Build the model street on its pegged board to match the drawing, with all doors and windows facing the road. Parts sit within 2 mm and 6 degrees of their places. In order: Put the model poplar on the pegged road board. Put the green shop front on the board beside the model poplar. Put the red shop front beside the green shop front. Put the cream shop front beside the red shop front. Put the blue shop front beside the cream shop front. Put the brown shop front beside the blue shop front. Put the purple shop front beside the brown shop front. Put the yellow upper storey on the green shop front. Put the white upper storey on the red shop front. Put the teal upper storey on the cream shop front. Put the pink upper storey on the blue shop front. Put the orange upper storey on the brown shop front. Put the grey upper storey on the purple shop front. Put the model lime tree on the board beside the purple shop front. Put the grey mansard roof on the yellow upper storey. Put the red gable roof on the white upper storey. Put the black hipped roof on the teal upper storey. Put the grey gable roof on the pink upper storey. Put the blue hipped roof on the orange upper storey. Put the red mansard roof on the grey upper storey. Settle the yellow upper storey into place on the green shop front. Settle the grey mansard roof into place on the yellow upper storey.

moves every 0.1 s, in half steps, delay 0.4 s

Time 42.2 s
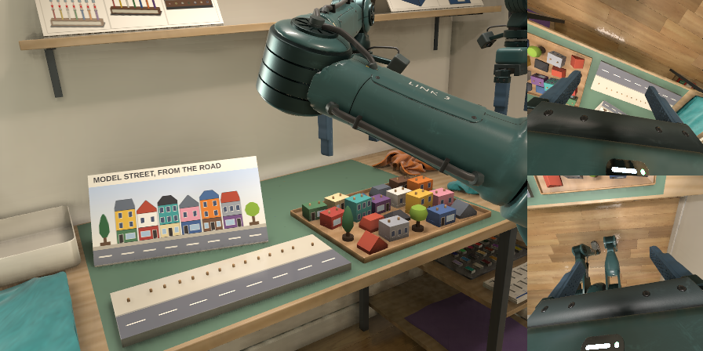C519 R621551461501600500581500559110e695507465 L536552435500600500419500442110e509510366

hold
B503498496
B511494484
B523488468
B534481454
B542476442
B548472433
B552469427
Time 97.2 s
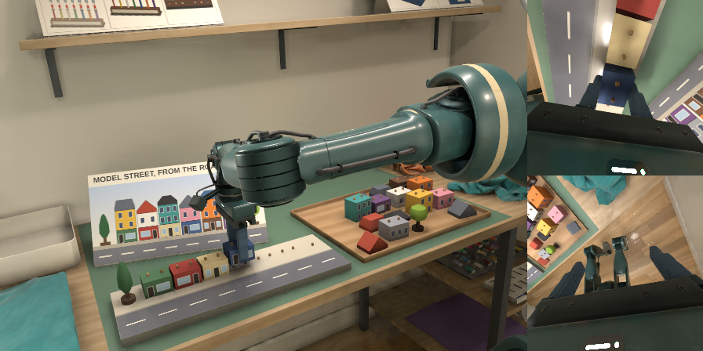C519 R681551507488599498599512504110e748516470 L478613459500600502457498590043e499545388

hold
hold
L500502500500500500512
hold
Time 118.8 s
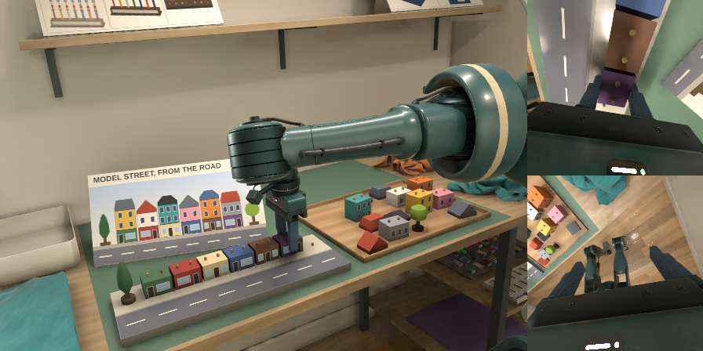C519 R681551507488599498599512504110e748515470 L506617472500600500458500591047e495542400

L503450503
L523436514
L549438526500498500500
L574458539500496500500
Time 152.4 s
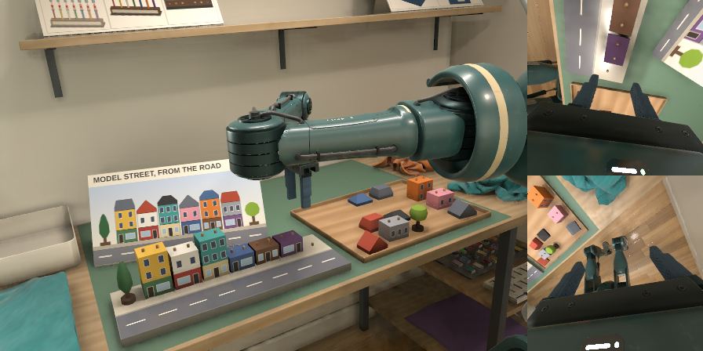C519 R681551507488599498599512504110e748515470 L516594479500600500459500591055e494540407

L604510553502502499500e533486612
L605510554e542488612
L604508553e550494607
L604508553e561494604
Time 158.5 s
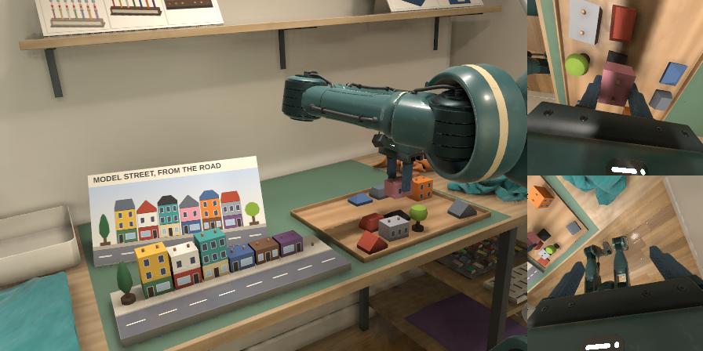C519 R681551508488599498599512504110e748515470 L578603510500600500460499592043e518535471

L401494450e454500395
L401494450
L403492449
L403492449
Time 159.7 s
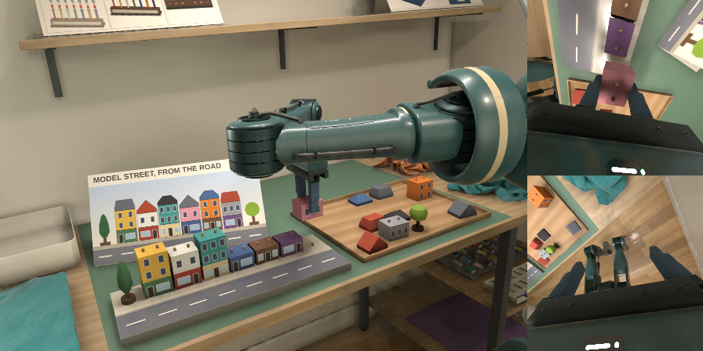C519 R681551507488599498599512504110e748516470 L516598479500600501459499591043e494541408

L414514456
L433524465498500501500
L455526478
L478518490
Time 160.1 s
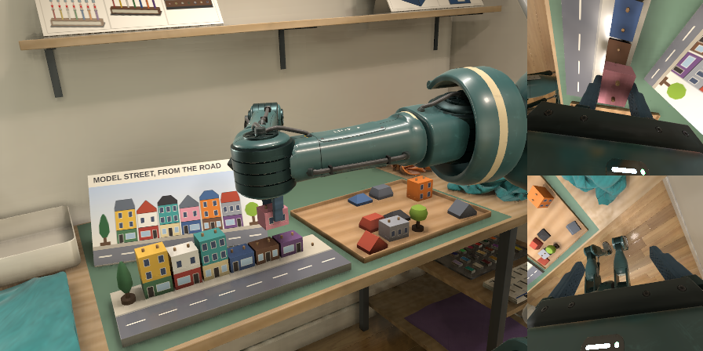C519 R681551507488599498599512504110e748516470 L496598468500600501459499591043e497544394

hold
L500500500
hold
L497500500
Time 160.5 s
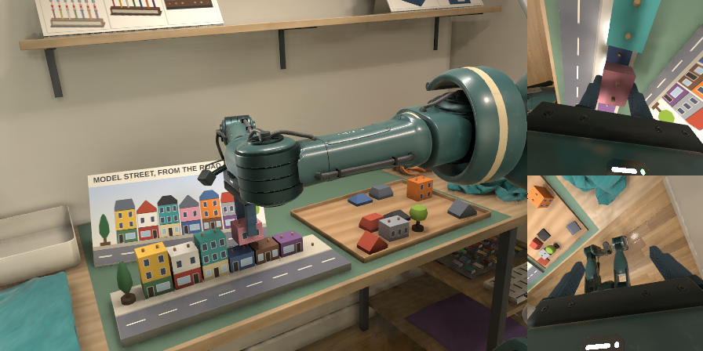C519 R681551507488599498599512504110e748516470 L483602462500600500459500591043e499545388

L488502495
L480502489500498500500
L478502487
L484502490
L490508495
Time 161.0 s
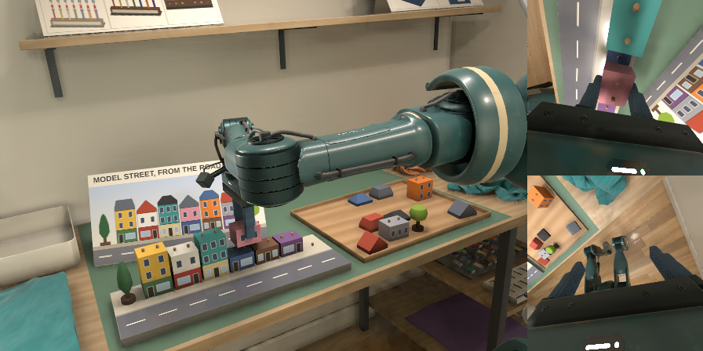C519 R681551507488599498599512504110e748516470 L483603462500600500459500591043e499545388

L496516498
L500520500
L501520502
L501514502
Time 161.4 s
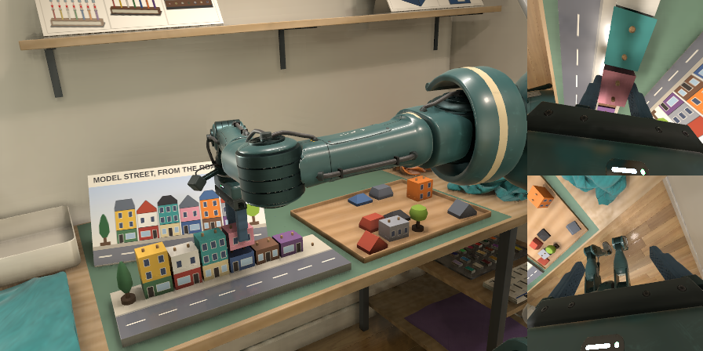C519 R681551507488599498599512504110e748516470 L479603460500600500458500591043e499545387

hold
hold
L500502500500500500512
hold
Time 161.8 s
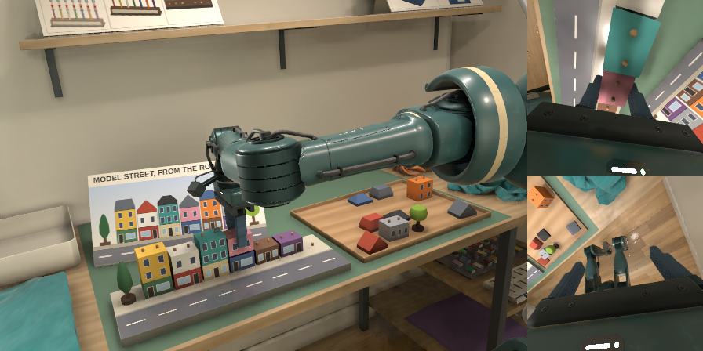C519 R681551507488599498599512504110e748516470 L479607460500600500458500591043e499544387

hold
hold
L500496500
L500474500
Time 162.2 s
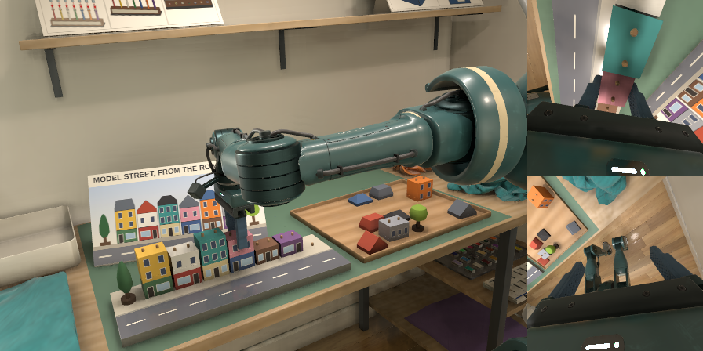C519 R681551507488599498599512504110e748516470 L479607460500600500458500591049e499544387

L503446503
L516422513
L534416524
L559438541
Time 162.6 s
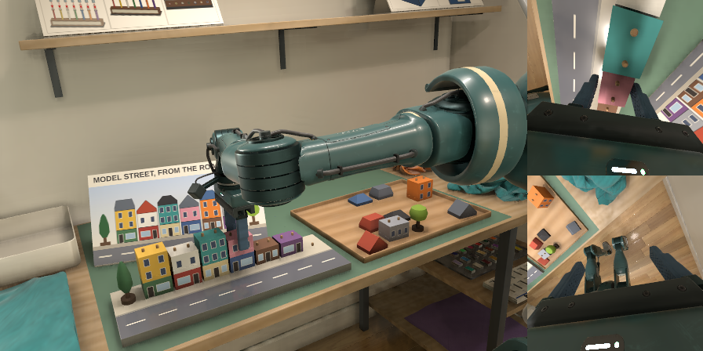C519 R681551507488599498599512504110e748516470 L479607460499600500458500591055e499544387

L581472557
L594498566
L597510567
L597514564
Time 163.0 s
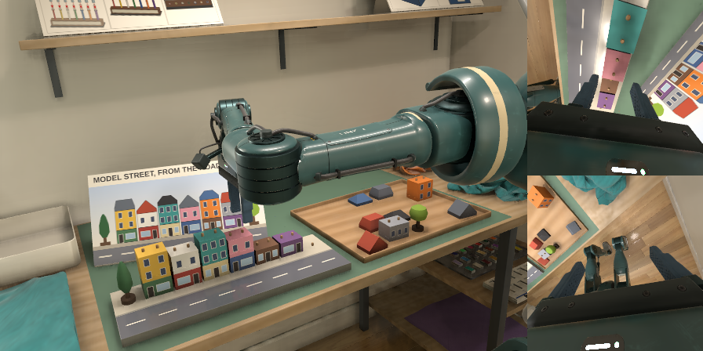C519 R681551507488599498599512504110e748516470 L483591463499600500458499591055e499544388

L596512565
L597512567
Re500500500 L597512567e499486594
L596514565
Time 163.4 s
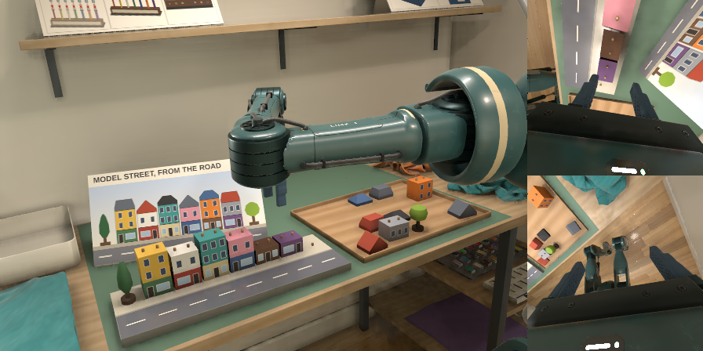C519 R681551508488599498599512504110e748516470 L503591476499600500458500591055e495542399

L597512567
L596514565
L596512565
L597512567e537490603
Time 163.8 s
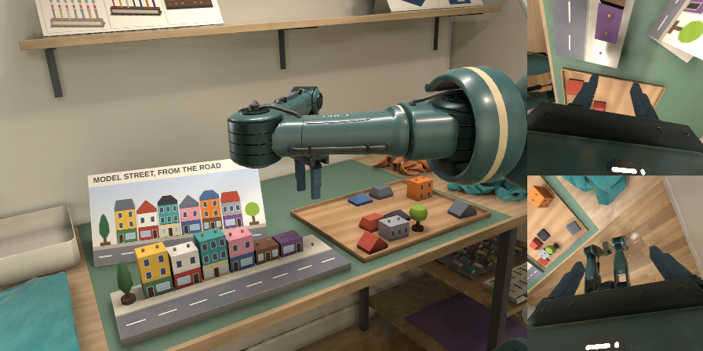C519 R681551507488599498599512504110e748516470 L523593489499600500458500591055e494540417

L596512565
L596512565
L596512565502498499500
L593514565
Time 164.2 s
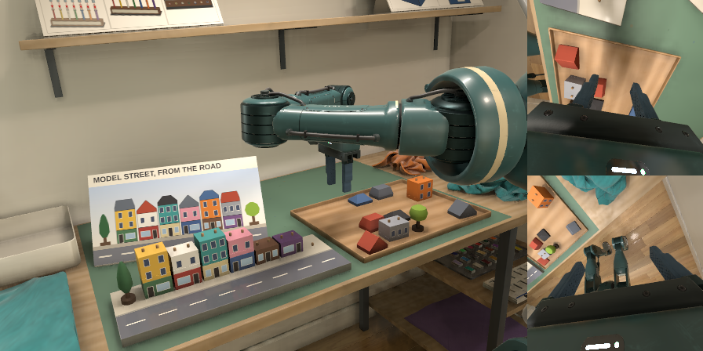C519 R681551507488599498599512504110e748516470 L543596503499600499458500591055e498538440

L596514565
L596512565e578504578
L597512567e588502574
L596514565e590506565
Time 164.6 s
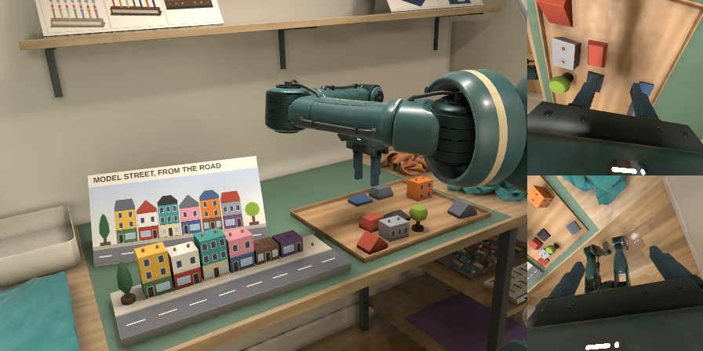C519 R681551507488599498599512504110e748516470 L560598514499600499457500590055e509538460

L595516564e596516559
L589512563e597514551
L584518557e599514541
L567520547e582512527
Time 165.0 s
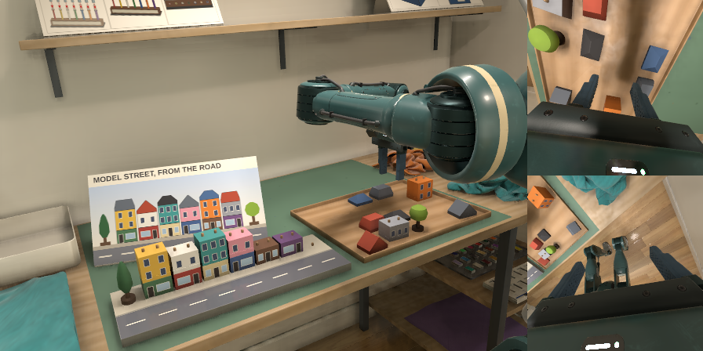C519 R681551507488599498599512504110e748515470 L583601530500600499457500590055e526538477

L549520535
L523512520
hold
L498500501
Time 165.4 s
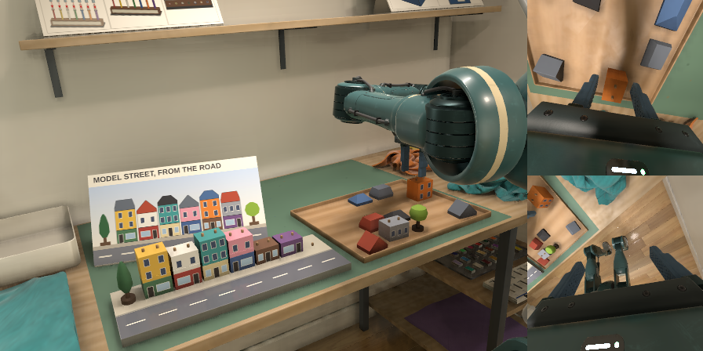C519 R681551507488599498599512504110e748516470 L602605542500600499457501590055e547542488

hold
Re504494499 L500502500
L500512500
L501524502
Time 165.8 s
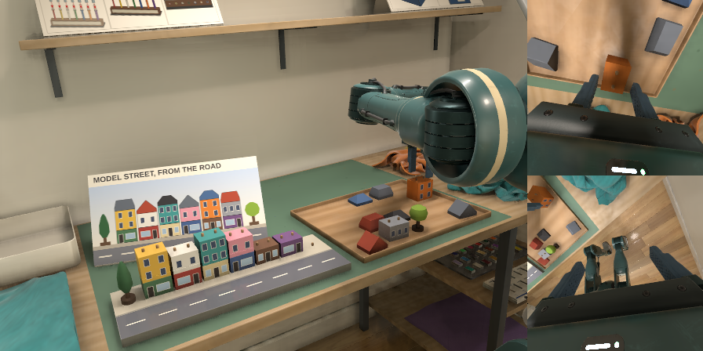C519 R681551507488599498599512504110e748516470 L606607545500600499457500590055e556543491

L500538500
L500538500
L500534500
L500526500501502502500
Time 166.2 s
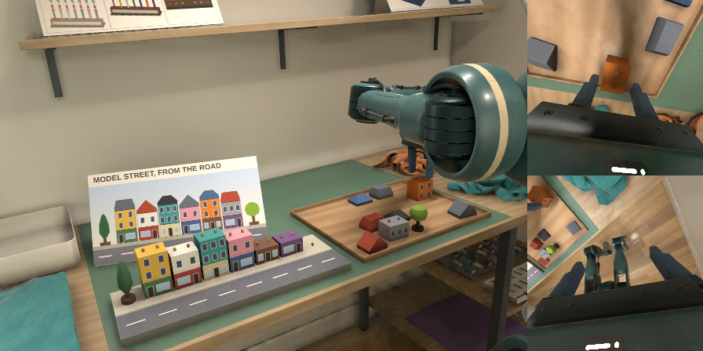C519 R681551507488599498599512504110e748515470 L606608545500600500457500590055e556543491

hold
hold
L500500500
L500500500502500499460
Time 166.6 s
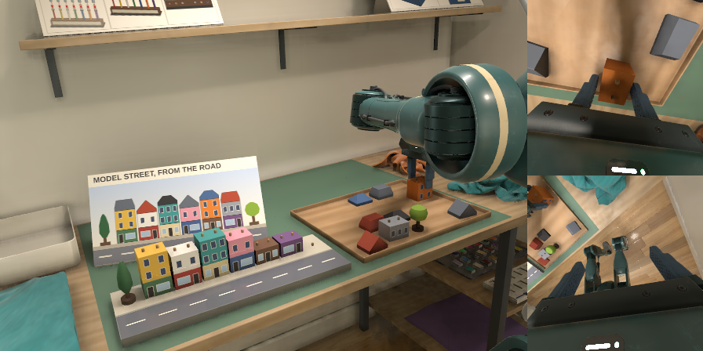C519 R681551507488599498599512504110e748515470 L606616545500600500457500590055e557547491

L500500500500500500460
L500500500500498500460
L500500500500500500460
L500500500500500500490
L500500500500500500490
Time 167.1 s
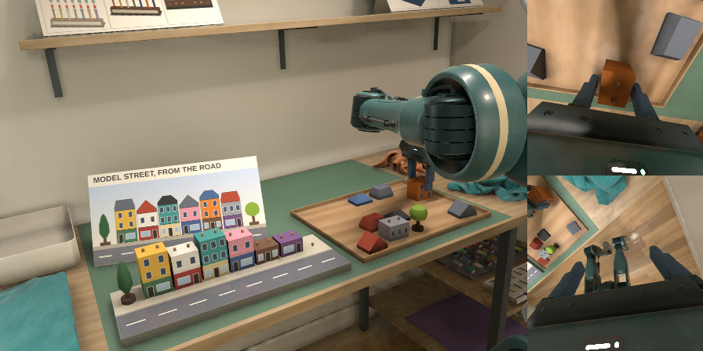C519 R681551507488599498599512504110e748515470 L607617545500600501458499591052e557548491

L500500500500500500490
hold
hold
hold
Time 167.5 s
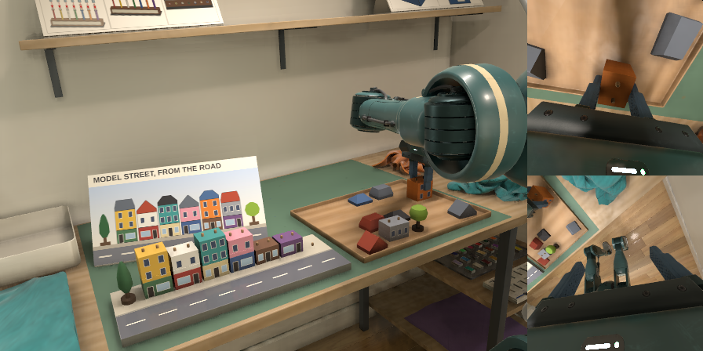C519 R681551507488599498599512504110e748515470 L606617545500600500458499591043e557548491

hold
L500476500
L495448497
L478428484e459456493
L457428469e436452484
L434446454e415464473
L419466443e401472459
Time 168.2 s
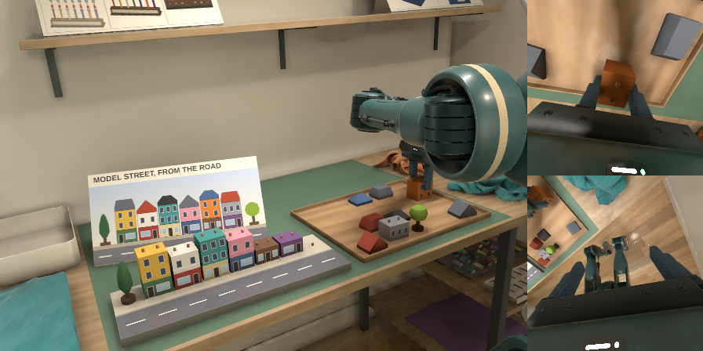C519 R681551508488599498599512504110e748515470 L606616545500600500458500591043e556548491

L412484436
L412486436497500500500
L410488435
L408490434
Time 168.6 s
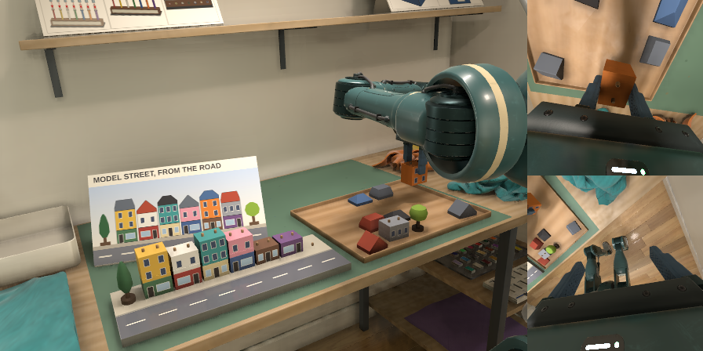C519 R681551508488599498599512504110e748515470 L598602540500600501458499591043e544539487

L410490435
L408490434e425494419
L408490434e430494413
L411490434e438498410
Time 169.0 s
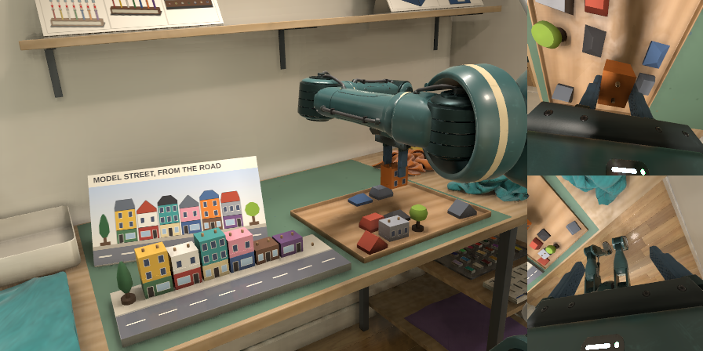C519 R681551507488599498599512504110e748515470 L582599528500600501458499591043e524537476

L412490436e446502407
L410490435e452502402
L410490435e459502398
L410490435
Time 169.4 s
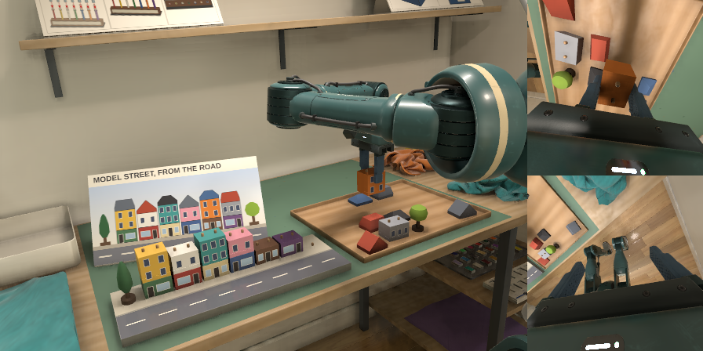C519 R681551507488599498599512504110e748515470 L561597513500600501458499591043e508536459

L411492434
L410490435
L410490435
L411490437
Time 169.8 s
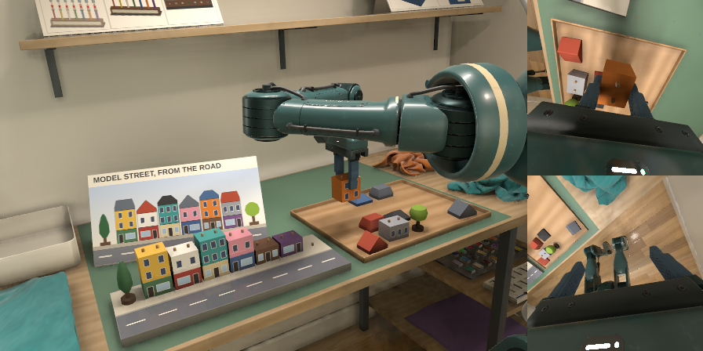C519 R681551507488599498599512504110e748515470 L543595500500600501458499591043e498536439

L411492437
L411496437
L415510441
L424526449
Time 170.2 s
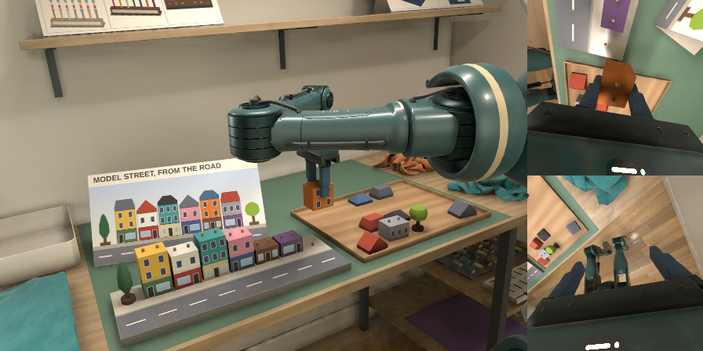C519 R681551507488599498599512504110e748515470 L524593486500600501458499591043e494539417

L445536463498502501500e513512460
L463536479
L482522492500500500500
hold
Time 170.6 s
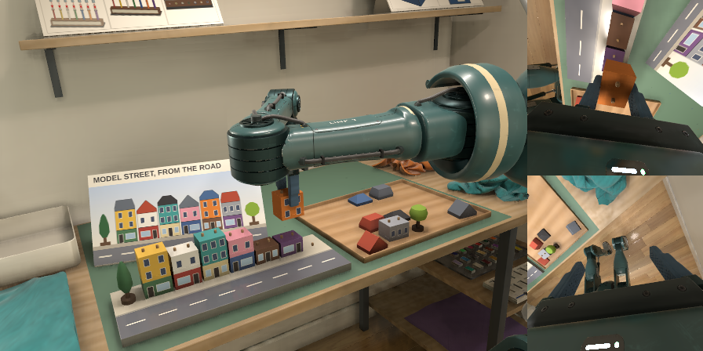C519 R681551507488599498599512504110e748515470 L505592473500600501458499591043e496541398

L500500500
hold
L497500500
L488502495
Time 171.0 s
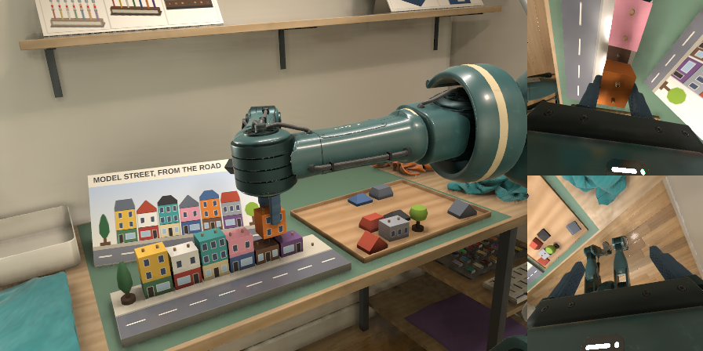C519 R681551507488599498599512504110e748515470 L497599468500600500458500591043e497543393

L478504490
L477504488
L484502490
L490508495
L496514498
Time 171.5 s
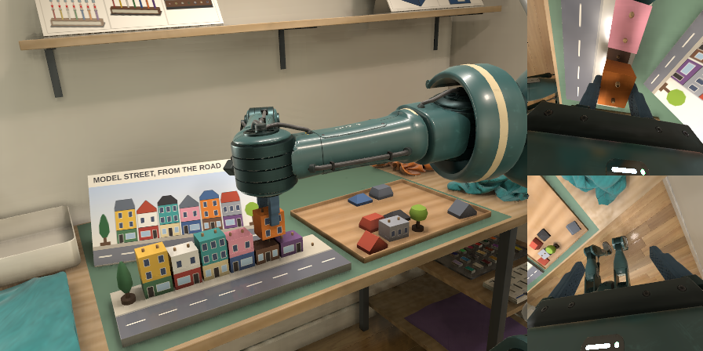C519 R681551507488599498599512504110e748515470 L496599468500600500458500591043e497543392

L500520500
L503520500
L501514502
hold
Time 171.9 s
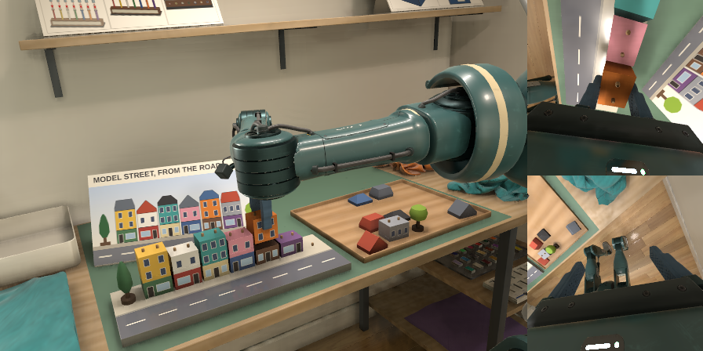C519 R681551507488599498599512504110e748515470 L492600466500600500458499591043e498543391

hold
L500502500
L500502500500500500512
hold
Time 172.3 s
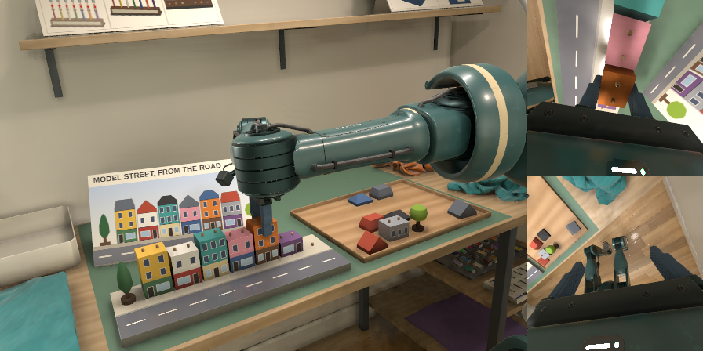C519 R681551507488599498599512504110e748515470 L492604466500600500458500591043e498543391

L500502500
hold
L500496500
L500476500
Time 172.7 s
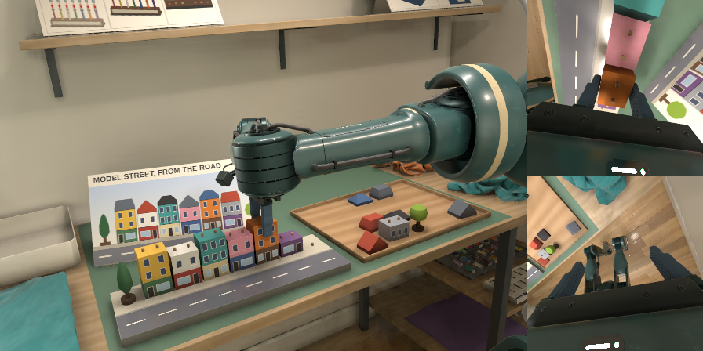C519 R681551507488599498599512504110e748515470 L492604466500600500458500591052e498543391

L503452500
L515432505
L530430511
L560456520500502500500
L586492526
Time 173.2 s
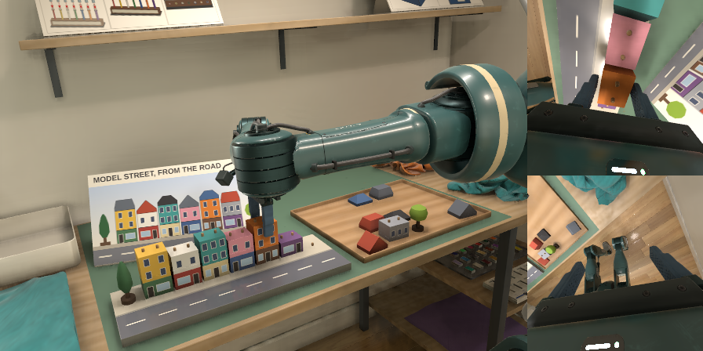C519 R681551507488599498599512504110e748515470 L492603466500600500458500591055e498543391

L600516530499502498500
L601524531499502498500
L600526530
L599526528500504500500
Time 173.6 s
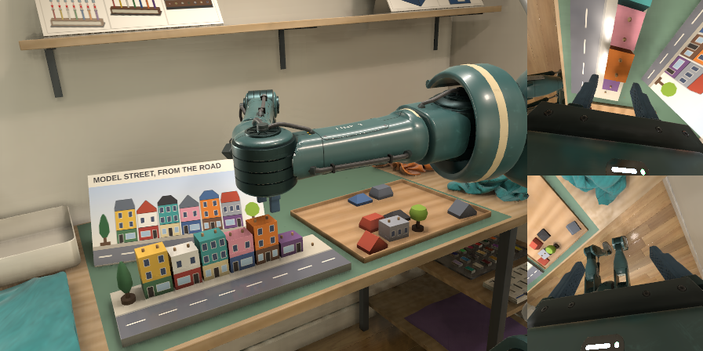C519 R681551507488599498599512504110e748515470 L498590468499600501459499591055e497542393

L601526529
Re500500500 L600526530e497490585
L600526530500502497500
L597524530502504499500
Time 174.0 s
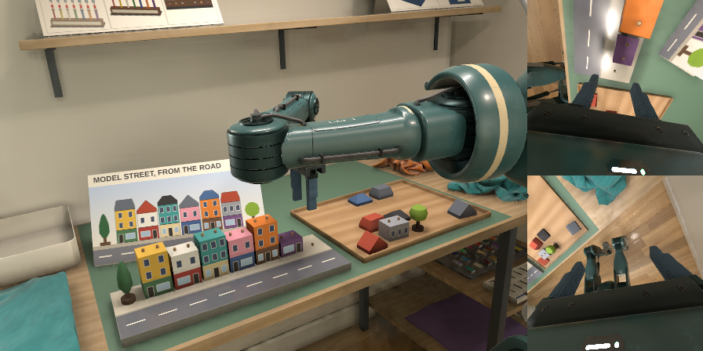C519 R681551507488599498599512504110e748515470 L516594473499600500460500592055e495541403

L601528529
L599528528500502500500
L593530525499502498500
L585532522e537506592
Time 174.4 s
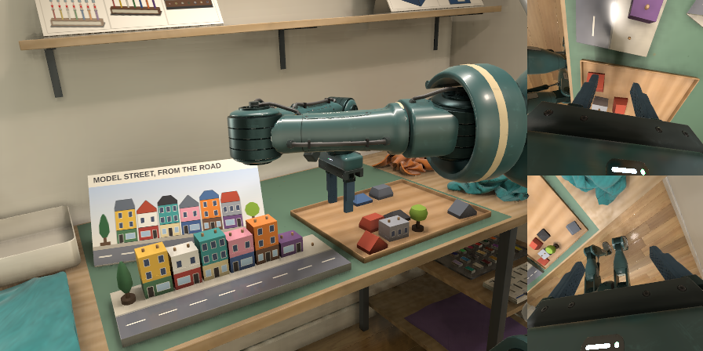C519 R681551507488599498599512504110e748515470 L537599479499600500461500592055e494539421

L567528516502502499500
L547522512
L525514507
L508506503
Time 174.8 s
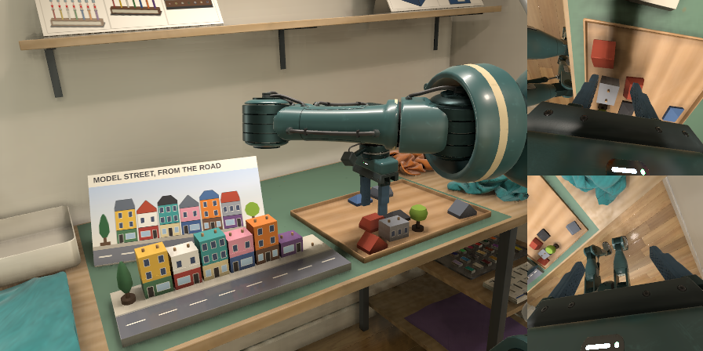C519 R681551507488599498599512504110e748515470 L560606485499600499463500593055e499540443

hold
hold
L501512502
L500524503
